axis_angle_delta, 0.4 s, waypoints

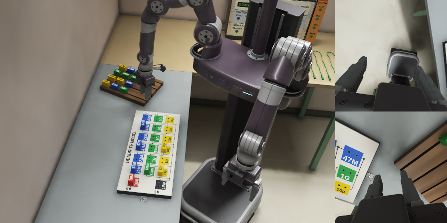R 169 -429 91, 1 1 -100, -35 -93 -1, 38. L 503 241 252, 0 0 -100, 0 -100 0, 94. Base. Camera 1270 464 1270, -61 -42 -67, -60 80 4

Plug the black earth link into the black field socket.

right position: -7.5 -5.2 -0.1; rotation: 0.00 0.02 -1.00 26.7
left position: 0.0 0.0 0.0; rotation: -0.49 -0.87 0.04 0.1
base: 0.0 0.0 0.0
